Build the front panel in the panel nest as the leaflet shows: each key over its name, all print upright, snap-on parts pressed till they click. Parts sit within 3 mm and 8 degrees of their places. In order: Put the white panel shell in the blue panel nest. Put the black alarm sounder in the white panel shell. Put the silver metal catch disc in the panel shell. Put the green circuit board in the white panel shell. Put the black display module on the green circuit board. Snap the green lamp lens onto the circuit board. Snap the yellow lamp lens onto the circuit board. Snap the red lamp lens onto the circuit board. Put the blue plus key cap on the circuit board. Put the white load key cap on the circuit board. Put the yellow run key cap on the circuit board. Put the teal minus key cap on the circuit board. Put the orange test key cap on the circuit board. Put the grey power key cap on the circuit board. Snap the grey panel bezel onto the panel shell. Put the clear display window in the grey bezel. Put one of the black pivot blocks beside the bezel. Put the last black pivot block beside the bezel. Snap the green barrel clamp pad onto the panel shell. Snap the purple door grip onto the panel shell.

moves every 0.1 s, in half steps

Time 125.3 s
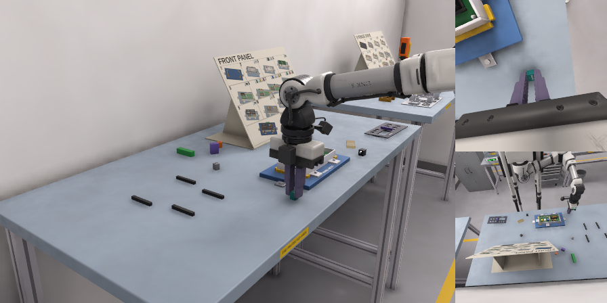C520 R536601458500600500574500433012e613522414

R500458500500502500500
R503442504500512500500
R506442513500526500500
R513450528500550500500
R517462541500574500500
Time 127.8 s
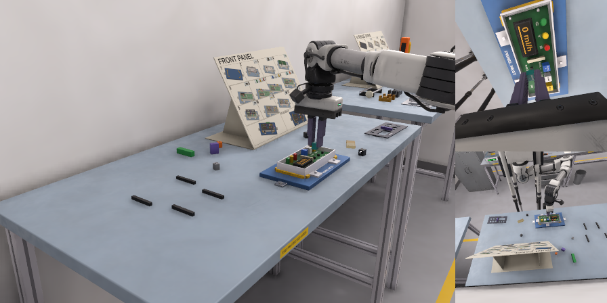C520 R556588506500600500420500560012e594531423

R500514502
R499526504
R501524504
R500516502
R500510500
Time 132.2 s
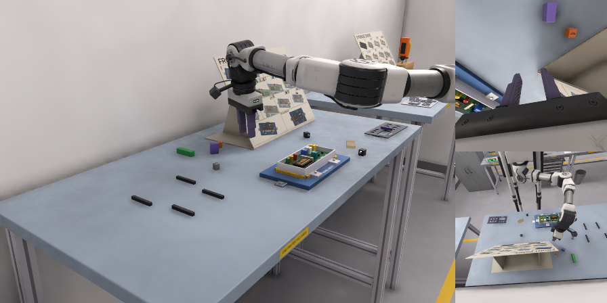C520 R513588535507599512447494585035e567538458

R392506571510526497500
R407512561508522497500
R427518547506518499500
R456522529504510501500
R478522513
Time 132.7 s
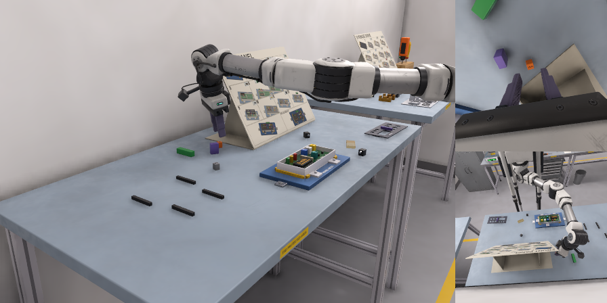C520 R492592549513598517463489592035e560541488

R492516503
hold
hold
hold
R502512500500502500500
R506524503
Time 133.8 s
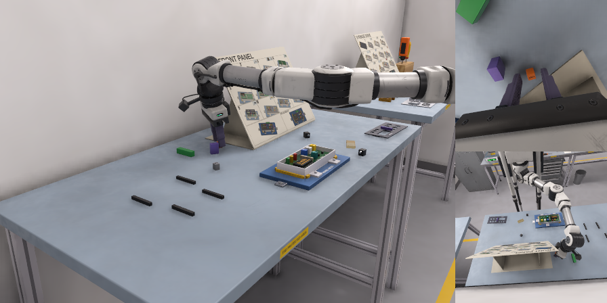C520 R492599549512598517463489592035e560545488

R500502500
R500500500500500500464
hold
hold
hold
R500500500
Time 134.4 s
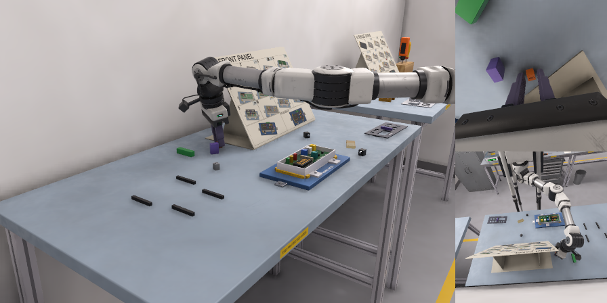C520 R492600549512598517463489592015e560545488

hold
hold
hold
R500480500
R500458498
R507444489
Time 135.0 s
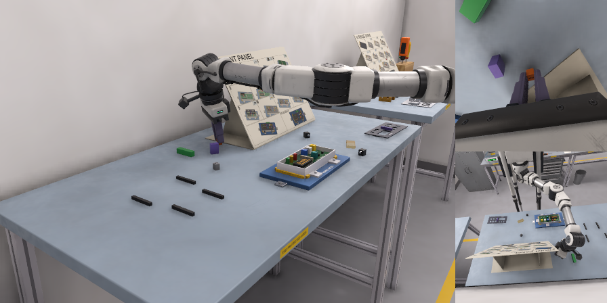C520 R492596549512598517463489592013e560543488

R519446476498500500500
R540454455496502498500
R560466439494502497500
R579482432492502497500
R595492434492502497500
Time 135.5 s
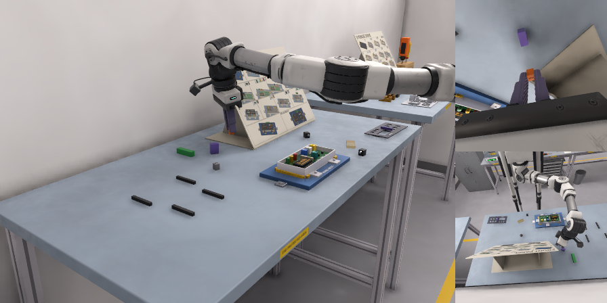C520 R504586538513598513464492593013e563538469

R606498443493502495500
R607500455493502495500
R594508472493502495500
R575516483495500495500
R547522492
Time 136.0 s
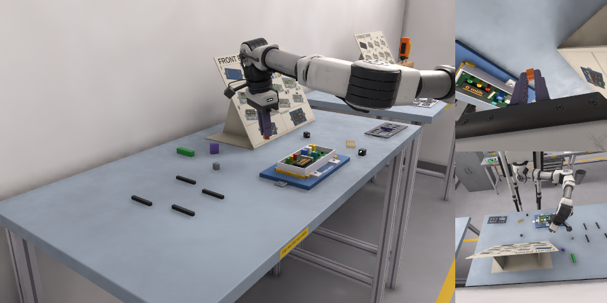C520 R526587528515599507465499594013e571538450

R523524497498500498500
R508516501
hold
hold
hold
R500510498
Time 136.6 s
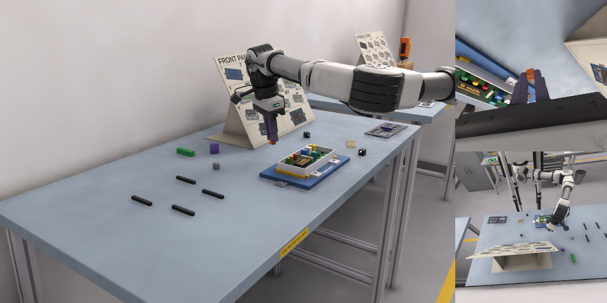C520 R531591527516598506465500594013e572539448

R500522498
R500538500
R500546500
R500536500
R500518500
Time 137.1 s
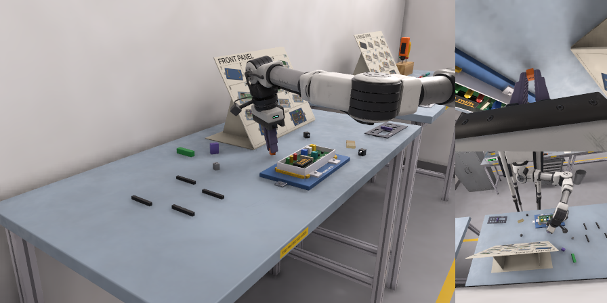C520 R531599527517598506465500594013e572543448

R500508500
R500508500
hold
hold
hold
R500500500500500500513
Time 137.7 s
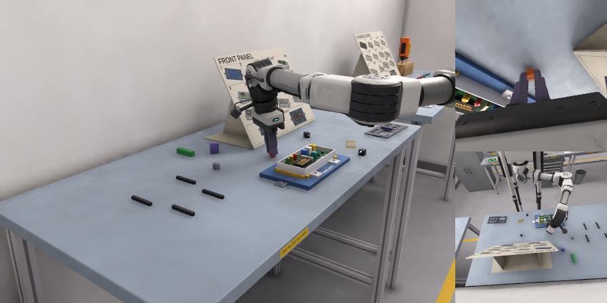C520 R531600527516598506465500594013e572544448

hold
hold
hold
hold
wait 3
R500478500
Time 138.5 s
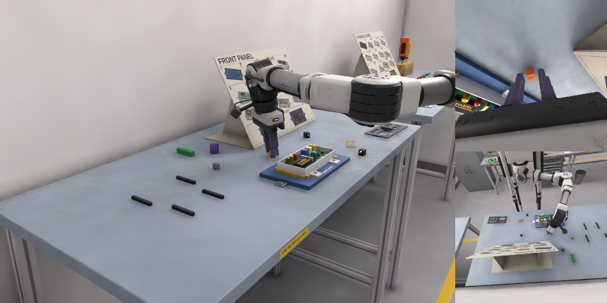C520 R530601527516598506465500594026e572544448

R500458500
R500448500500488502500
R500452500498474502510
R498464502496448503500
R498478504495426505500e510484485
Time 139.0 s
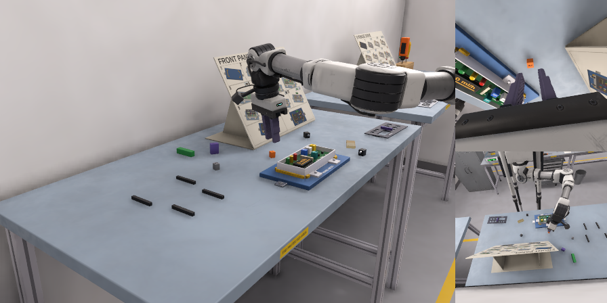C520 R530590527513599507448501585033e573538447

R500490502493408507500
R500498500491398507500
R498500500487394504500
R500502500488396502500
R500504500488402500500
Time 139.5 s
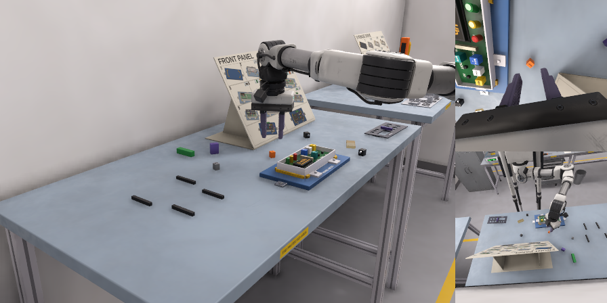C520 R530589528501600505401501516036e574531445

R502506498490410501500
R502508498492432499500
R502510498494456499500
R500508500498480500500
R500504500500494500500
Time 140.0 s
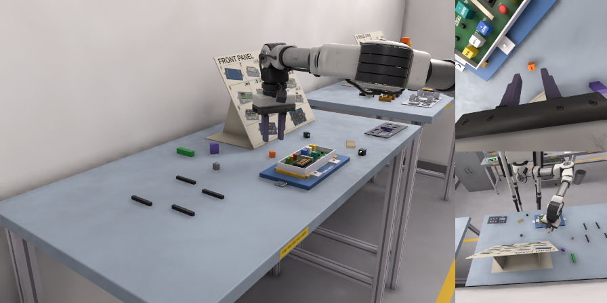C520 R530591527500600500407500464036e574528447

R500500500
hold
R500502500
R498514500500502500500
R498528498500504500500
R498540500
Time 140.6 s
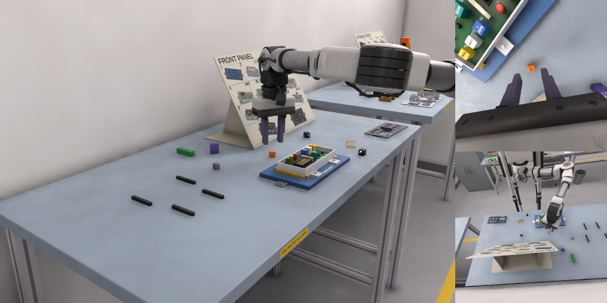C520 R530593527500600500406500465036e574529447

R500546500
R500536500
R502520500
R500508500
hold
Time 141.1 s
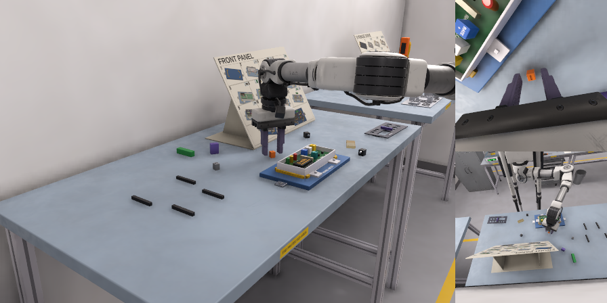C520 R530601527500600500406500466036e573533447

hold
R500498500500500500464
hold
hold
hold
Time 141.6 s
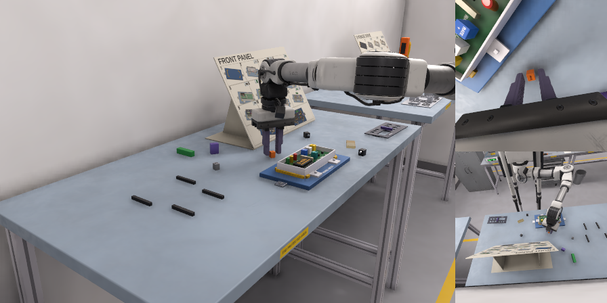C520 R530601527500600500406500466026e573533447

hold
hold
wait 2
R500480500
R500458500500498500500
R504442497500490500500
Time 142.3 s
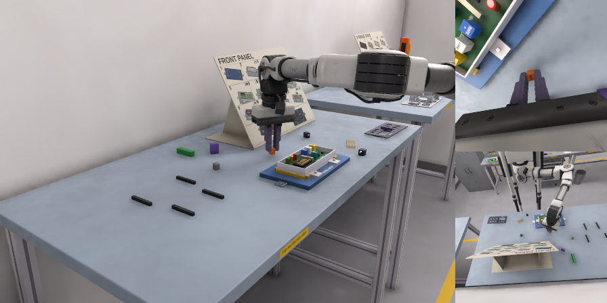C520 R530597527500600500406500465012e573531447

R513444494500476500500
R524452487498452500500
R533464482498430498500
R541480477500414498500
R546494476500406500500
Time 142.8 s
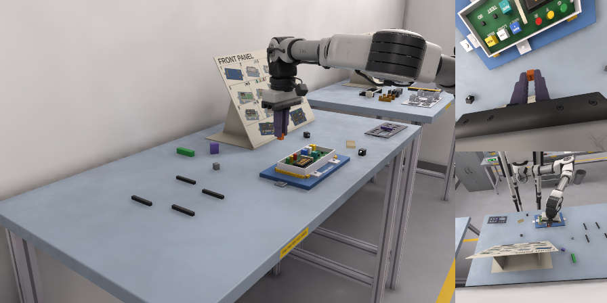C520 R537586524500600500432500427012e578522443

R548500476500404500500e530476472
R546500476498402500500e530476474
R546500476498402500500
R548500476500402500500e534474474
R548500476500402500500e530498468
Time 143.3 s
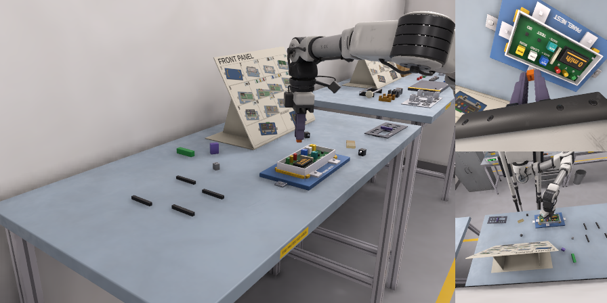C520 R549586517499600500510500401012e587515435

R546500474500402498500e530500470
R543502477498408498500e529490476
R539504479498418500500e523506475
R530508486498438500500e513520477
R517510490500460500500
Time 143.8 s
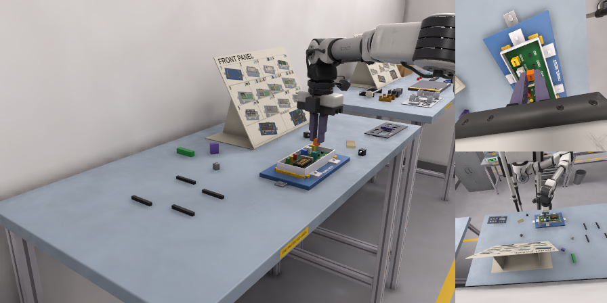C520 R559587512499600499575500434012e593517428

R509508495500480500500
R502502498500494500500
hold
hold
R500512500
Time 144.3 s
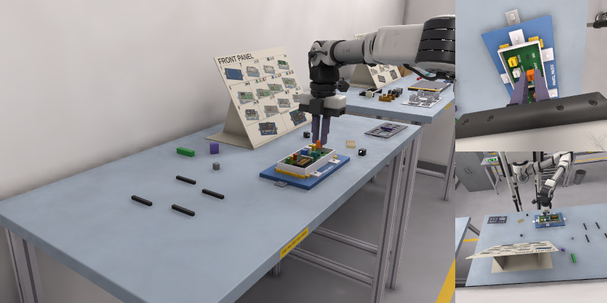C520 R560588511499600499580500440012e593517428

R500524500
R500524500
R500514502
R500508502
R500508500
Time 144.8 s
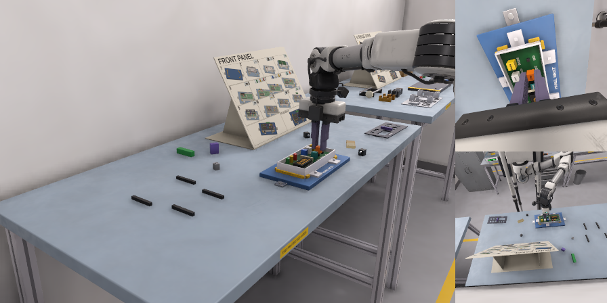C520 R560592511499600499580500440012e592519428

R500510500
R500510500
hold
R500502500
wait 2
R500506500
R500508500
R500510500
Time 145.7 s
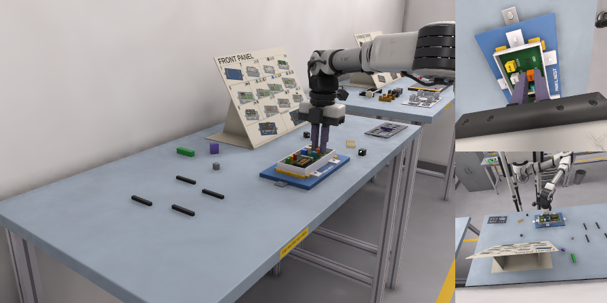C520 R560594511499600499580500440012e592519428

R500512500
hold
hold
R500506500
R500504500
R500502500
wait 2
R500502500500500500510
R500502500500500500507
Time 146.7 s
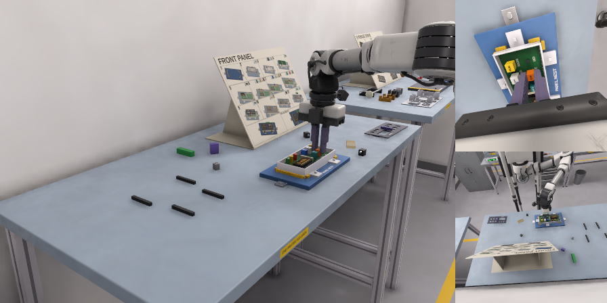C520 R560594511499600499580500440012e592519428

hold
hold
hold
hold
hold
hold
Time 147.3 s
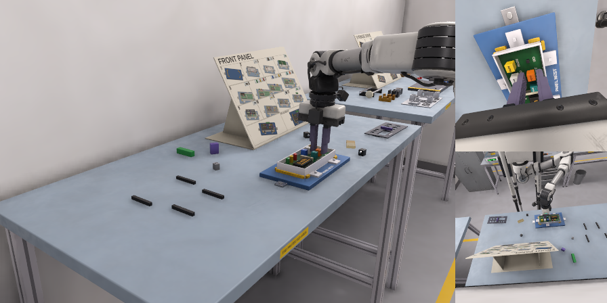C520 R560594511499600499580500440019e592519428

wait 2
R500488500
R498476500
R484472498500502500500
R462478495500504500516
R428486493500510498500
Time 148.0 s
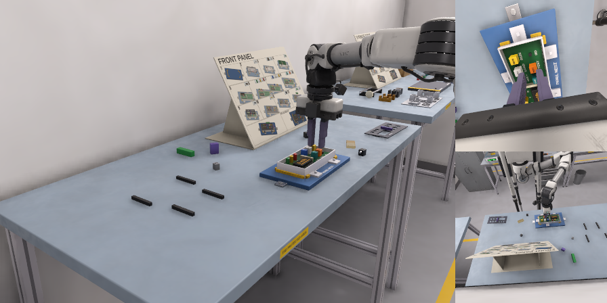C520 R556589511499600499579500439019e592518428

R396496491500514498500
R373502487500518500500
R361504484500520500500
R355502483500520500500
R355502483502520500500
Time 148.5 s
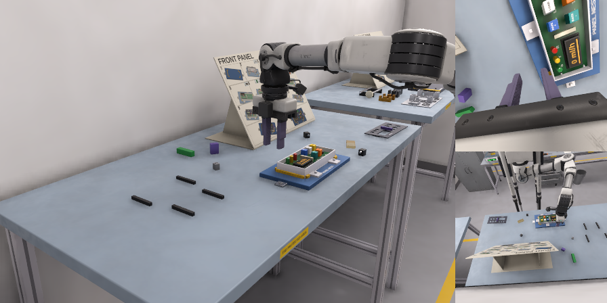C520 R529588508501600500570499429035e582523437

R355504483502520502500
R361506484500520502500
R381512487500516502500
R407518490500512502500
R442522493500508502500
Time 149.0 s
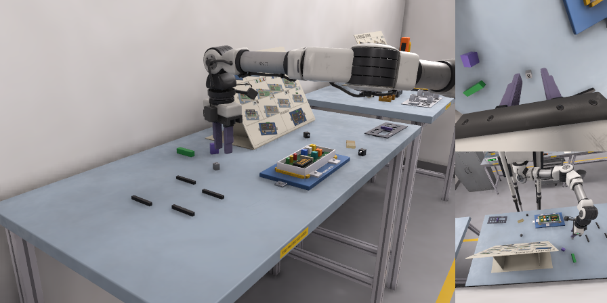C520 R494590504501600500558500418035e570530454

R472522496
R490516499
hold
hold
hold
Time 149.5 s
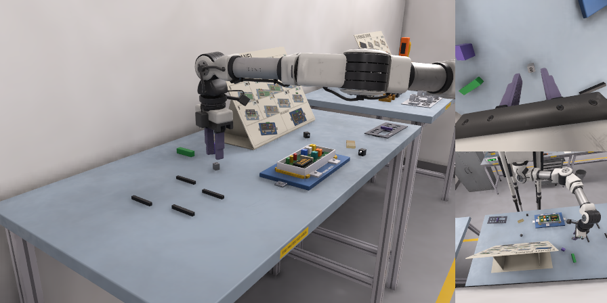C520 R490593503500600500556500417035e568532457

R502512502500502500500
R504526502500504500500
R504530502
R502526500
R502520500
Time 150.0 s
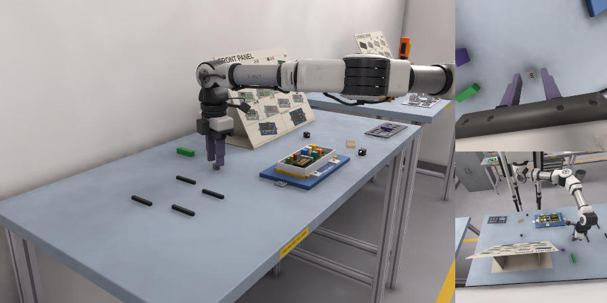C520 R490599504500600500555500416035e568535457

R502514500
R500506500
hold
R500500500500500500464
R500500500
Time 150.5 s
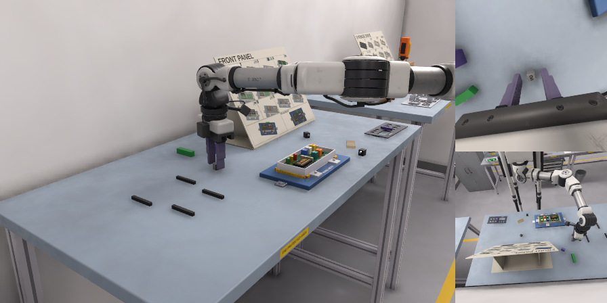C520 R491600504500600500555500416035e568536456

hold
hold
hold
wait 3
R500480500
R502458500
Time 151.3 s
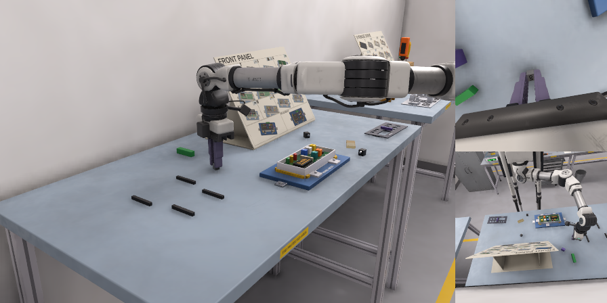C520 R491599504500600500555500416012e568535456

R514442502500498500500
R534444504500494500500
R567454511500490500500e528470453
R599466517500488500500e538474438
R620480520500484500500
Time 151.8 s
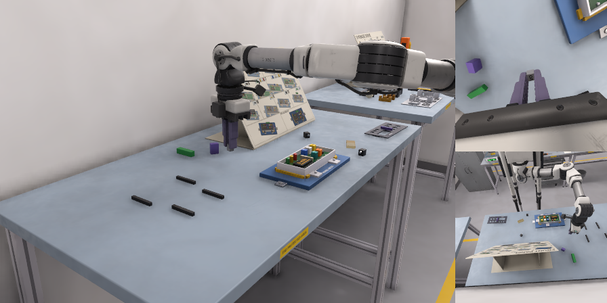C520 R500588505499600500559500419012e574527448

R632492521500482498500
R638498524500482498500
R638500524498482498500
R638498524498480498500
R636498524500480498500
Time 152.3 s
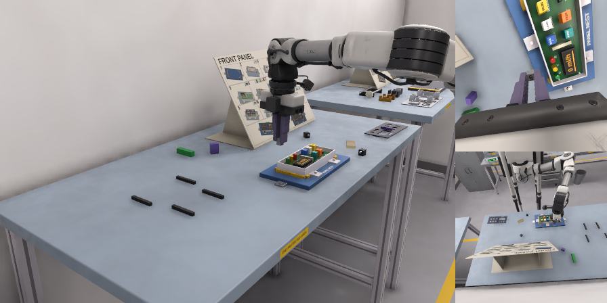C520 R537586512499600499572500430012e585520435

R628502521500482498500
R616506519500484498500
R587508515500488498500
R555510511
R526508505500496500500
